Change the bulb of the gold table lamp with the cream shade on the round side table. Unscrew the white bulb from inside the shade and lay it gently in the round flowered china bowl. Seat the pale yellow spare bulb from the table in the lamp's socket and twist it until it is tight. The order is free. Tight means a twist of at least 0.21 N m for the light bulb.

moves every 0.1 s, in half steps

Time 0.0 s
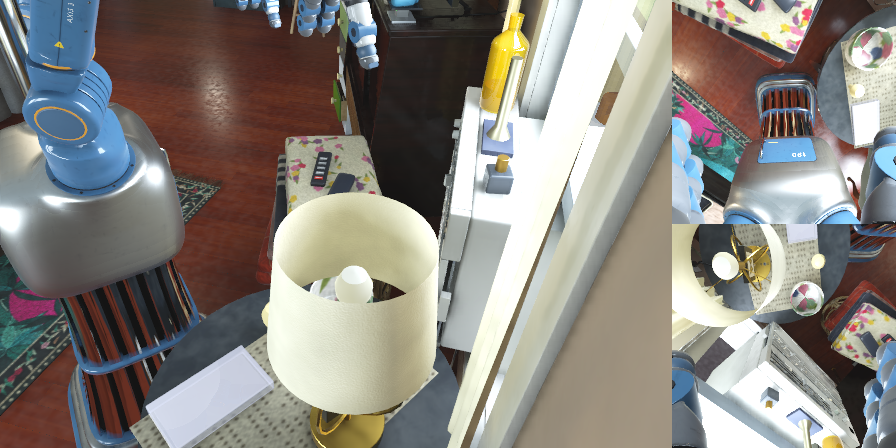C540 R503558419500600500450500586114t500428616i515570617m485570617e427518417 L462582527500600500550500414114t500572616i515429617m485429617e386518532

hold
R499502498500508500500t500505500i500494500m500494500
R500508494500522500500t500511500i500488500m500488500
R501514489500542500500t500511500i500489500m500489500
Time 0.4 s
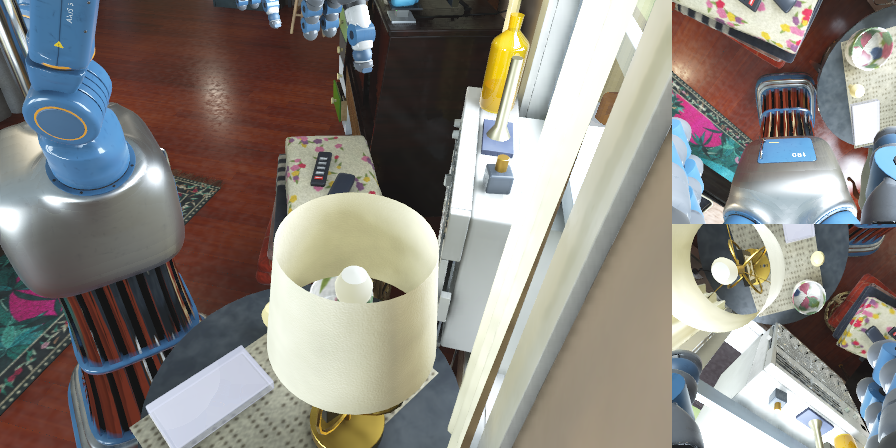C540 R503559419500600500460500592104t500435617i515562618m485562618e427518417 L462582527500600500550500414114t500572616i515429617m485429617e386518532

R501520483500562500500t500504501i500499500m500499500
R502526479500580500500t500510502i500493501m500493501
R503532476500596500500t500503499i500498499m500498499
R505536475500604500500t500505500i500495500m500495500
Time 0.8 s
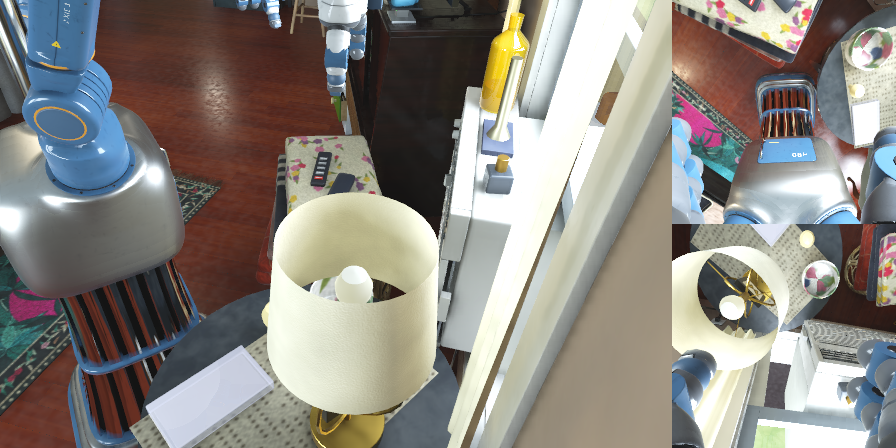C540 R504566414500600500523500597092t500443617i515557618m485557618e427519416 L462582527500600500550500414114t500572616i515429617m485429617e386518532

R505536474500606500500t500512500i500490501m500490501
R504534472500608500500t500498500i500501500m500501500
R503536474500608500500t500505500i500495500m500495500
R503536474499606498500t500493498i500504498m500504498
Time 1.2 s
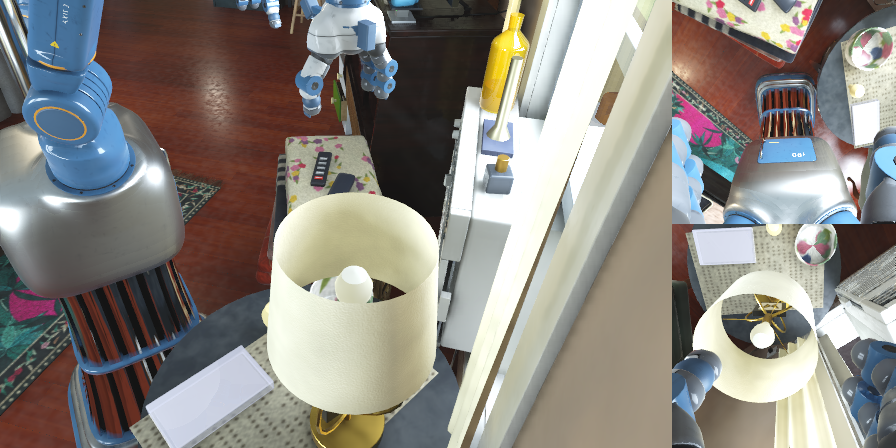C540 R505574408500600500587500550084t500447618i515553618m485553618e428519415 L463582527500600500550500414114t500572616i515429617m485429617e386518532

R503534474499606498500i500504499m500504499
R505534474500608500500
R505536474500608500500
R505536474500606500500
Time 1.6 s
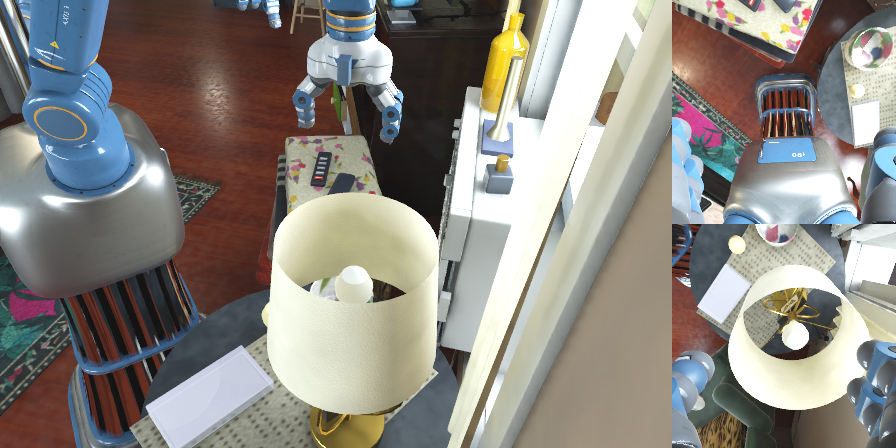C540 R506582403500600500596500472093t500441616i515557618m485557618e430520415 L463582527500600500550500414114t500572616i515429617m485429617e386518532

R502534472500606500500
R502534472500608500500
R503536474500608500500
R505536474498606501500
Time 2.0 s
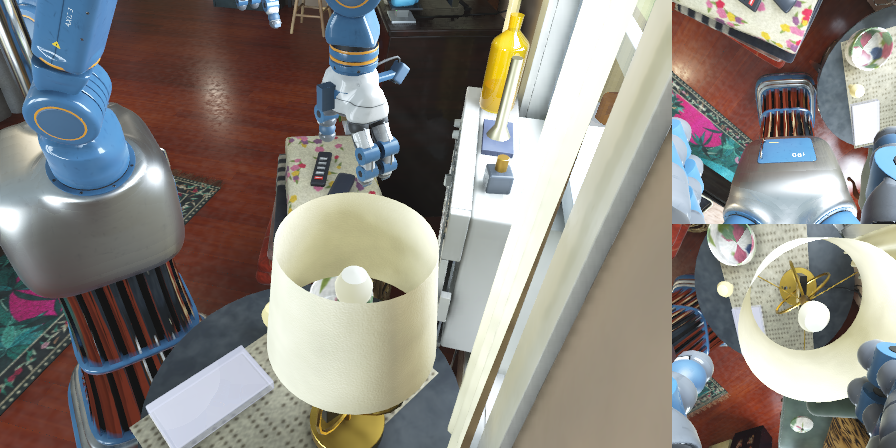C540 R507590397499600500545500411094t500441616i515558618m485557618e433522415 L462582527500600500550500414114t500572616i515429617m485429617e386518532

R505536474500606500500
R505536474499608498500
R503534474499608498500
R503534474500606500500
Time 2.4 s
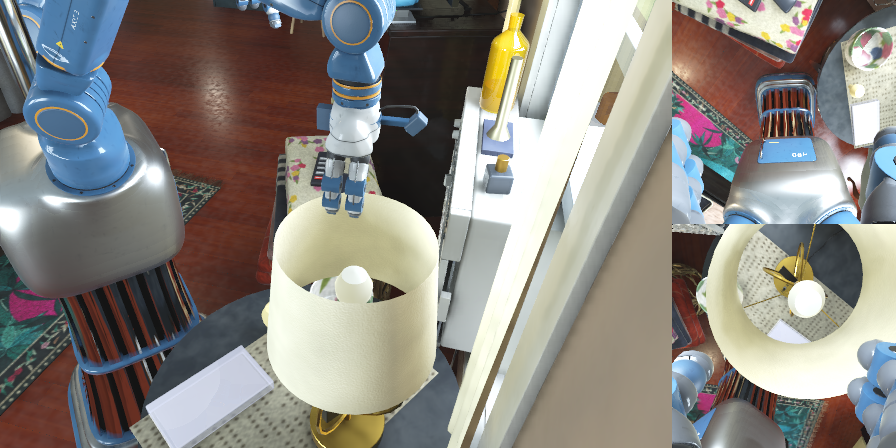C540 R508598391500600500466500406094t500441616i515558618m485558618e437524415 L462582527500600500550500414114t500572616i515429617m485429617e386518532

R505536474500606500500
R505536474500606500500
R505534474500606500500
R503530476498596501500
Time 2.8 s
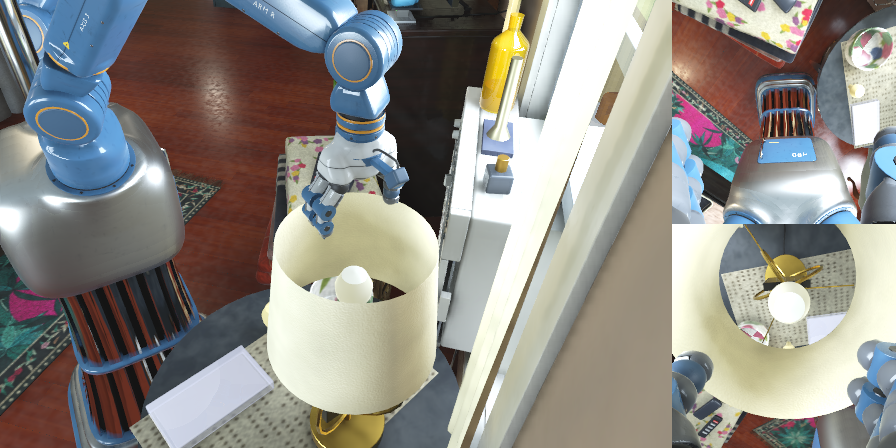C540 R510605385500600500409500458094t500441616i515558618m485558618e442528416 L463582527500600500550500414114t500572616i515429617m485429617e386518532

R502526480498582501500
R502520485500564500500
R501514489500544500500
R500508494499524498500
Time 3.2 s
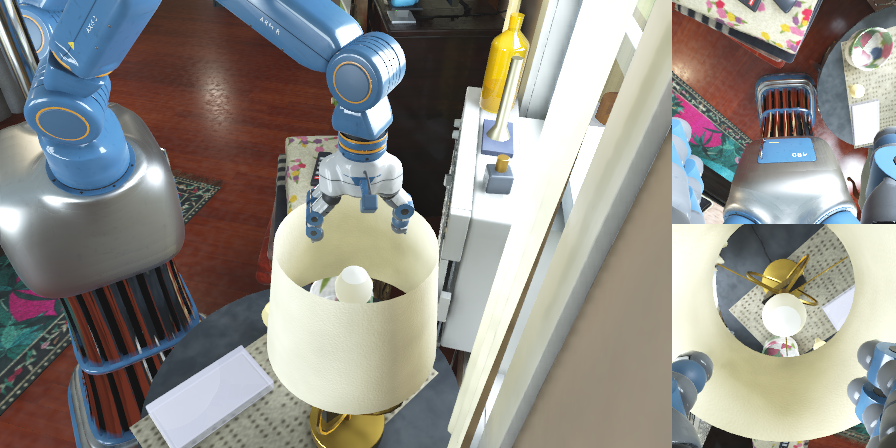C540 R510610382500600500400500500094t500441616i515558618m485558618e446530417 L463582527500600500550500414114t500572616i515429617m485429617e386518532

hold
hold
R498502501t500501500
R498512499t500505500i500496500m500496500e500502494
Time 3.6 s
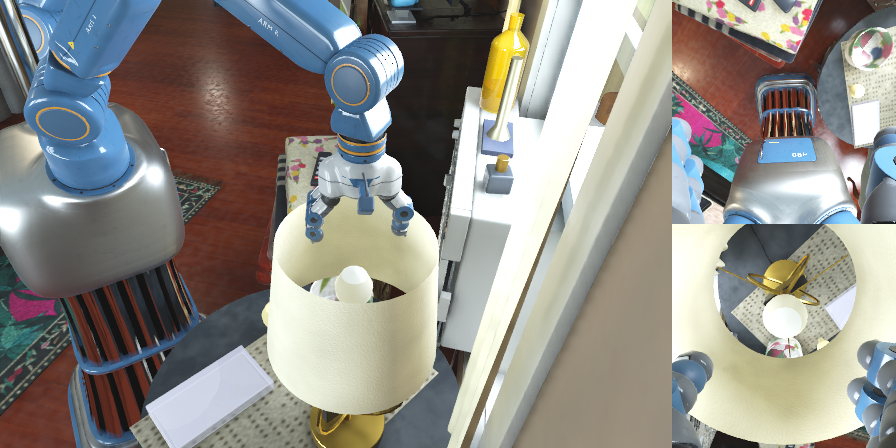C540 R510610382500600500400500501093t500441616i515557618m485558618e446530417 L463582527500600500550500414114t500572616i515429617m485429617e386518532

R499526498e506508492
R499544498t500505500i500496500m500496500
R498560501t500505500i500496500m500496500
R498574501t500505500i500496500m500496500
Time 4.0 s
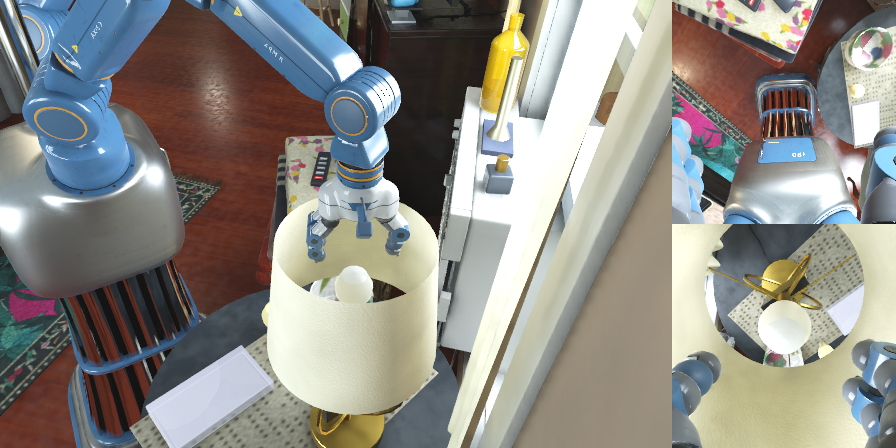C540 R510621382500600500400500501083t500447616i515553618m485553618e448533416 L463582527500600500550500414114t500572616i515429617m485429617e386518532

R500584500t500505500i500495500m500495500
R500578500t500505500i500495500m500495500
R500564500t500505500i500495500m500495500
R498546501t500505500i500495500m500495500
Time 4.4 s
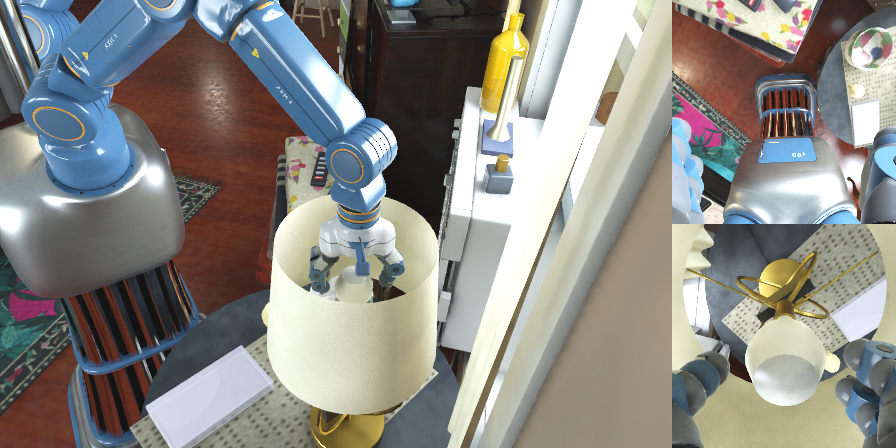C540 R510637382500600500400500501072t500453616i515548618m485548618e454539415 L463582527500600500550500414114t500572616i515429617m485429617e386518532

R498530501t500505500i500495500m500495500
R499514498t500505500i500495500m500495500
Rt500505500i500495500m500495500
Rt500505500i500495500m500495500
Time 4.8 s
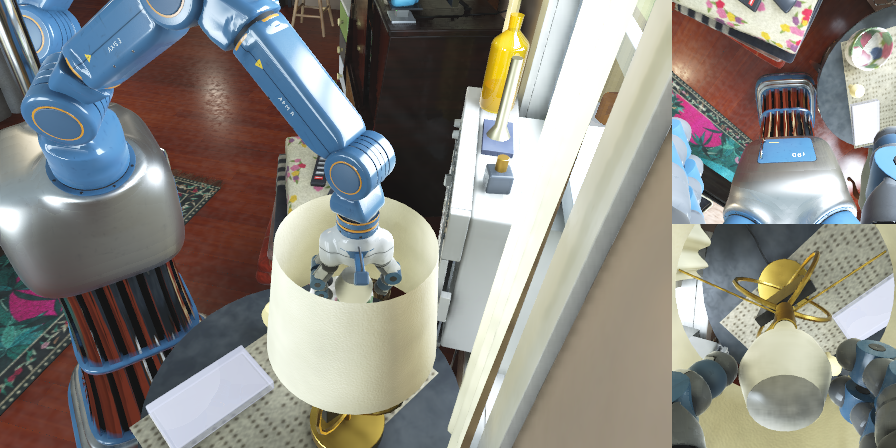C540 R510640382500600500400500501062t500458616i515543618m485543618e456541415 L463582527500600500550500414114t500572616i515429617m485429617e386518532

Rt500505500i500495500m500495500
Rt500505500i500495500m500495500
Rt500501500i500495500m500495500
Rt500499500i500495500m500495500
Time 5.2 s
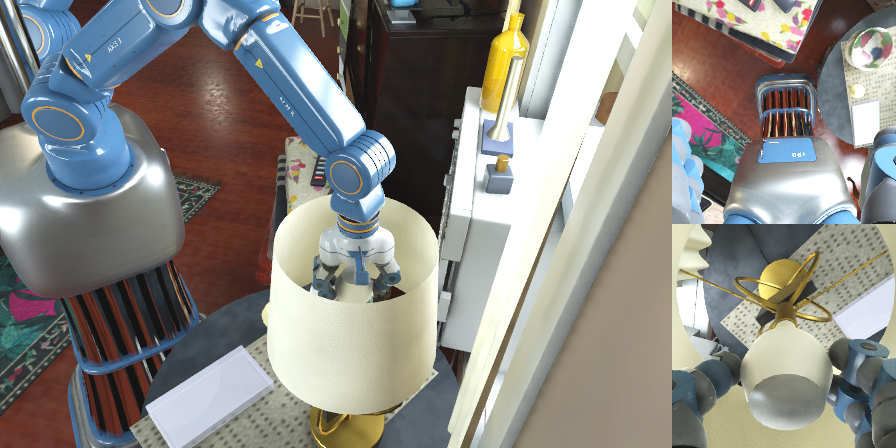C540 R510640382500600500400500501054t500461616i515538618m485538618e456541415 L463582527500600500550500414114t500572616i515429617m485429617e386518532

Ri500495500m500495500
Ri500495500m500499500
Rt500507499i500496499m500496499
R500500500t500513497i500492498m500492498
R500502500t500518495i500489496m500488496
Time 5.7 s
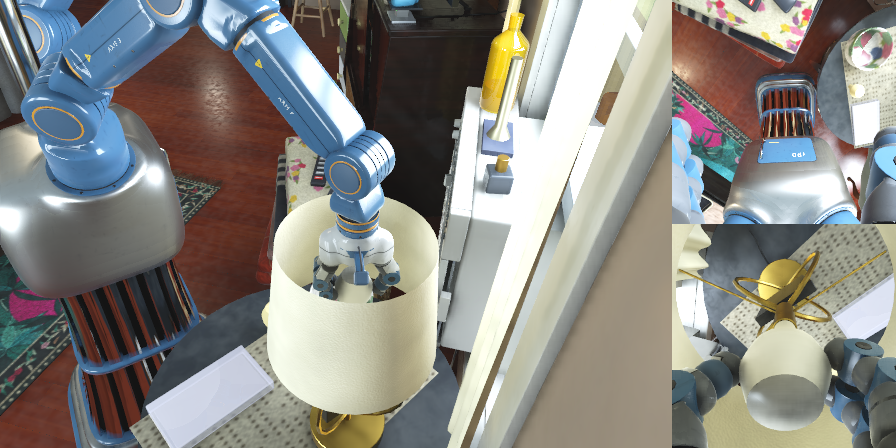C540 R510640382500600500400500501050t500462616i515535618m485535617e456541415 L463582527500600500550500414114t500572616i515429617m485429617e386518532

R498504499500498500500t500516495i500488496m500488496
R497504497500486500500t500516495i500487496m500487496
R498504494501474502500
R499504496501466502500m503487496
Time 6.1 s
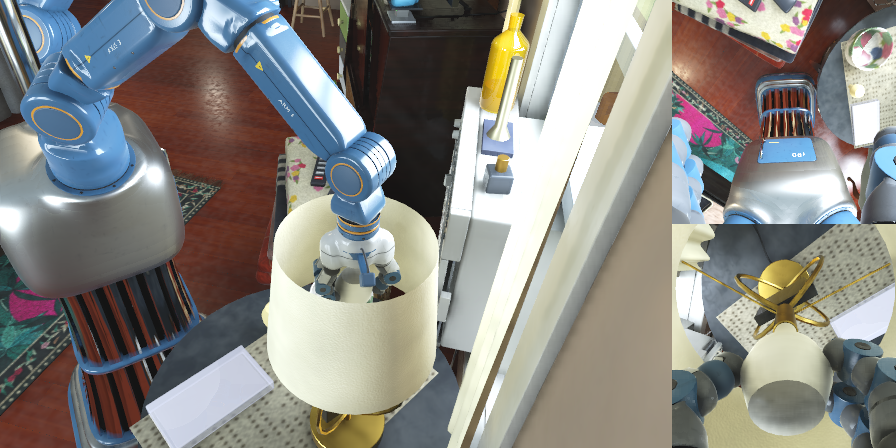C540 R510640381500600500401500489048t500464615i515534617m479534617e456542414 L463582527500600500550500414114t500572616i515429617m485429617e386518532

R498502499500458500500m506488497
R497502503500448500500i500488496m510488497
R495502504500438500500i498489497m513488497
R495502504501418502500
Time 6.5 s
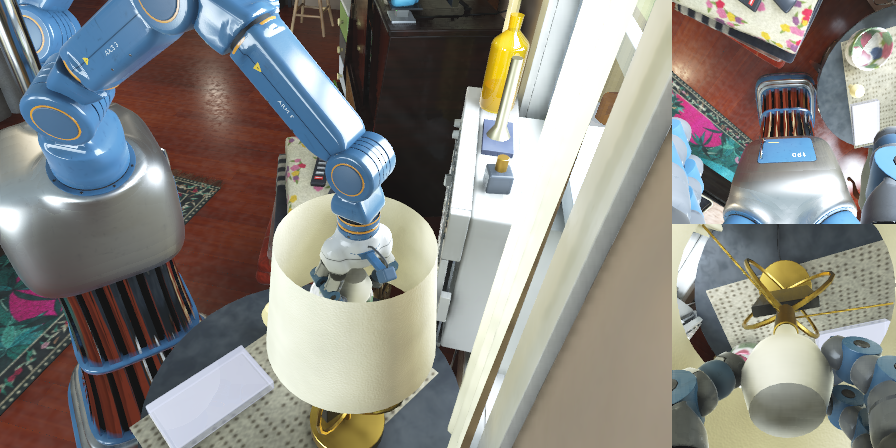C540 R510640382500600500413500451047t500464615i517533617m479534617e455541412 L463582527500600500550500414114t500572616i515429617m485429617e386518532

R495502504499400502500i496489497m513488497
R496502501500390500500
R496502499500386500500i492490497m511487496e485498471
R495502497500386500500 L498498499
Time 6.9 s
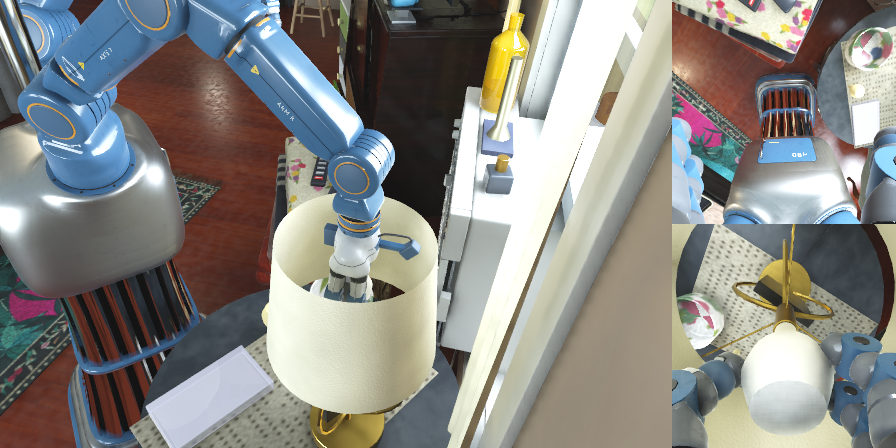C540 R510640383500600500476500403047t500464615i519532617m481535617e453541408 L463582528500600500550500414114t500572616i515429617m485429617e386518532

R495500497500386500500i490490497m511486496
R495500497500386500500
R495500497500388500500i489490496m512486495
R497500497500388500500
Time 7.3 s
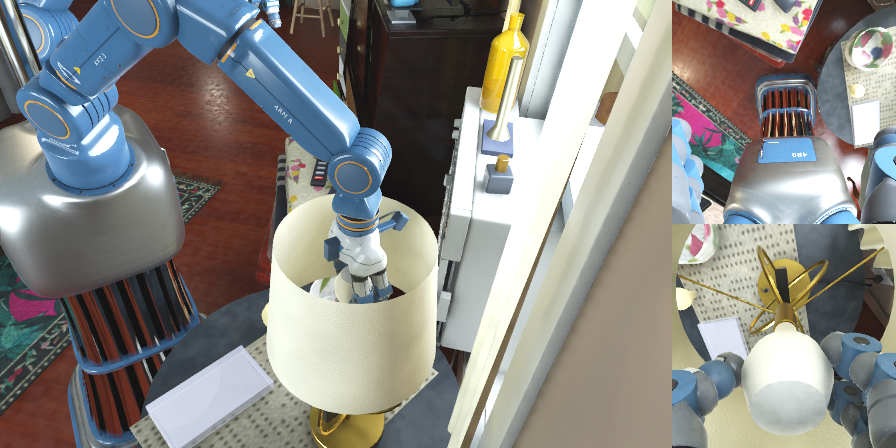C540 R510640383500600500556500417047t500464615i519532617m482535617e450541404 L462582528500600500550500414114t500572616i515429617m485429617e386518532

R497500497500386500500i488490496m513486495
R496498495500386500500
R496498495500388500500i486490496m514486495
R499498496502388499500
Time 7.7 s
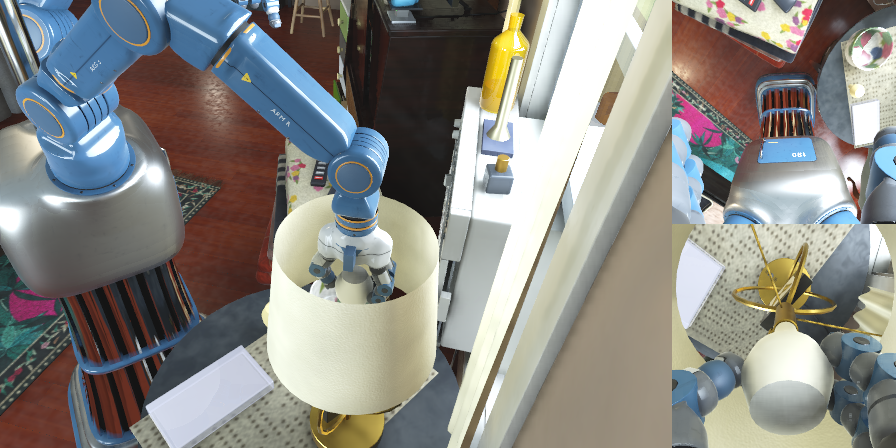C540 R509640383500600500599500487047t500464615i519532617m482535617e448541400 L462582527500600500550500414114t500572616i515429617m485429617e386518532

R499498496502386499500
R499498496500386500500i485490496m515486495e486508475
R499498496500388500500
R499498496500390500500i484490495m516486494
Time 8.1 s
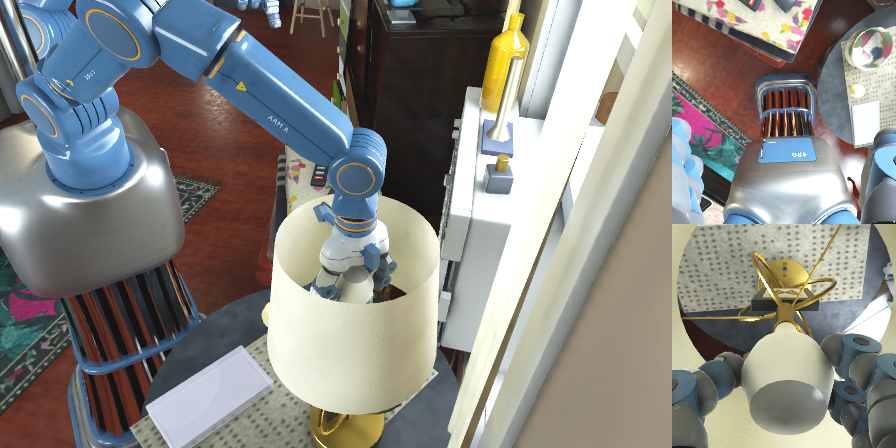C540 R509640382500600500575500566047t500464615i519532617m482535617e446543395 L462582527500600500550500414114t500572616i515429617m485429617e386518532

R499498498500388500500
R500498500500388500500
R502498499500388500500i483490495
R502498499500388500500
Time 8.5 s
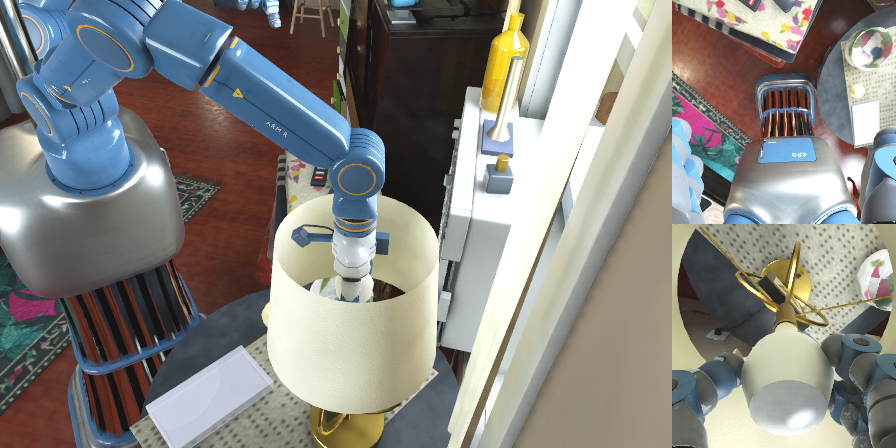C540 R509640382500600500501500600047t500464615i518532617m482535617e444545391 L462582527500600500550500414114t500572616i515429617m485429617e386518532

R502496499500390500500
R502496499500398500500
R502496501500410500500
R501496502500432500500
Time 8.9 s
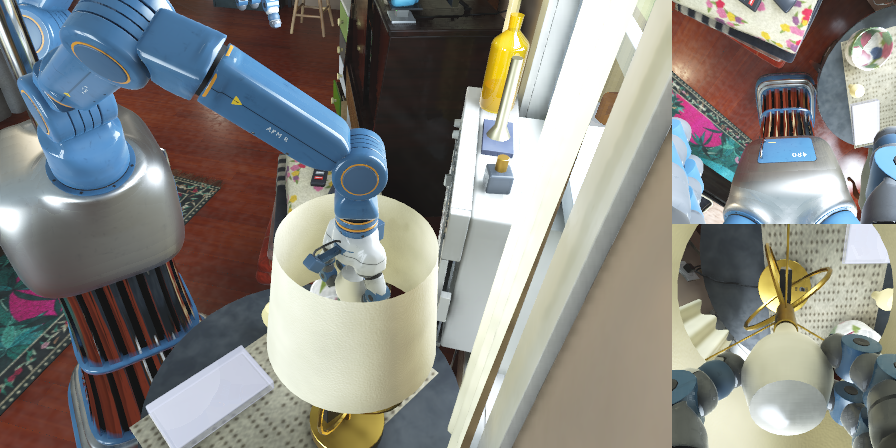C540 R510640382500600500434500576047t500464615i518532617m482535617e443547388 L462582527500600500550500414114t500572616i515429617m485429617e386518532

R501498502500456500500e495508489
R501498502500478500500
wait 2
R499498502500500500500t500511497i488492497m512488497
Rt500504499i498497499m502496499
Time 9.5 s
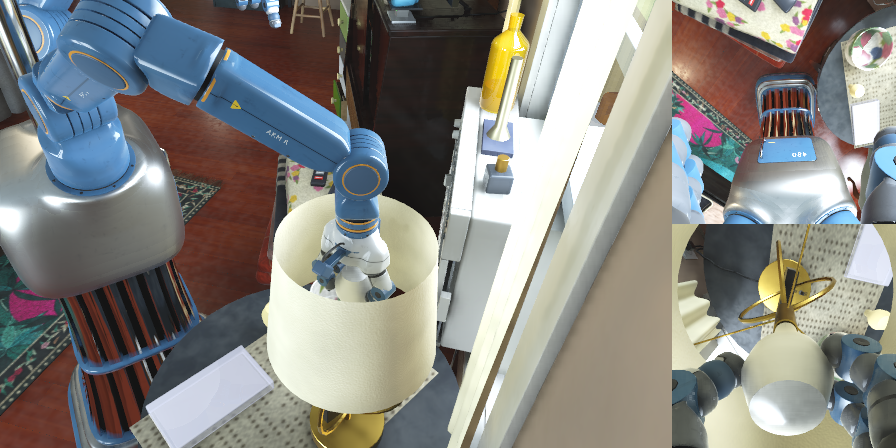C540 R510640382500600500424500565047t500464615i518532617m482535617e442548387 L462582527500600500550500414114t500572616i515429617m485429617e386518532

R498498501500498500500t500499500i500501500m500501500
R500498500500500500500t500499500
R501498502500514500500t500499500i499502500m501502500
R499498502500530500500t500498500i499503500m501502500
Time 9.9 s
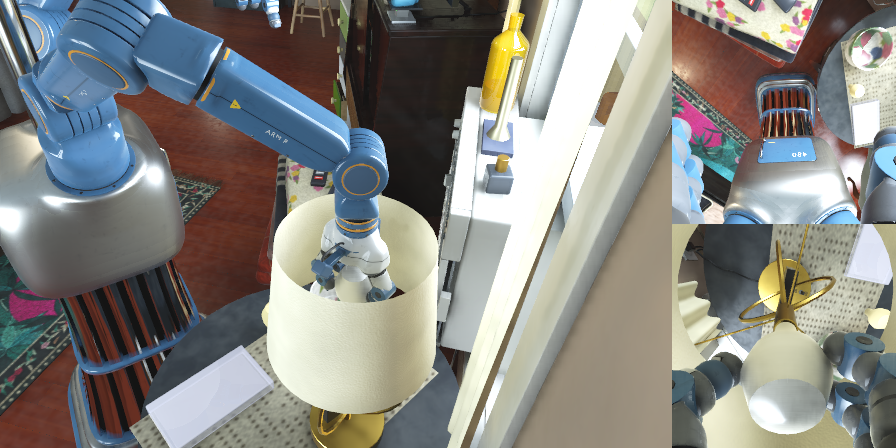C540 R510639382500600500427500568051t500462615i520534617m481537617e442547387 L462582527500600500550500414114t500572616i515429617m485429617e386518532

R498498501500554500500t500495500i498507500m501505500
R498500499500574500500t500495500i497508500m502504500
R499500498500588500500i497506500m503503500
R499498498500594500500t500499500i498503500
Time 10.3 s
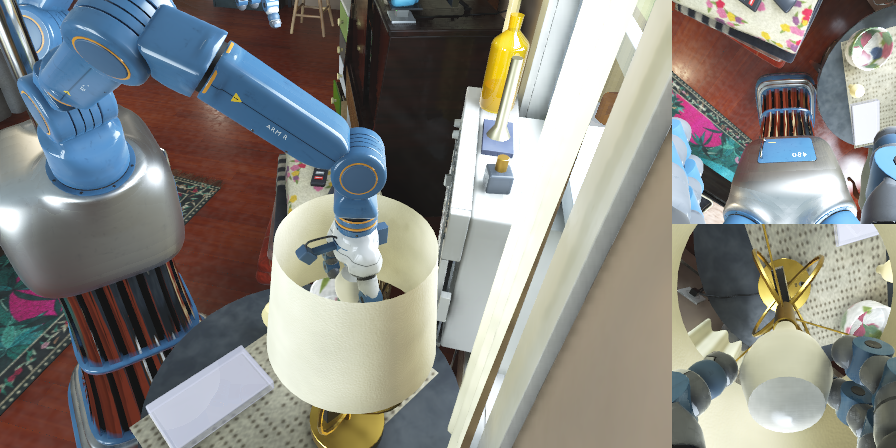C540 R510639382500600500470500595061t500457615i517541617m483541617e443546390 L462582527500600500550500414114t500572616i515429617m485429617e386518532

R500498500500590500500
R498498501500580500500i499500500
R498498501500558500500
R498500499500538500500
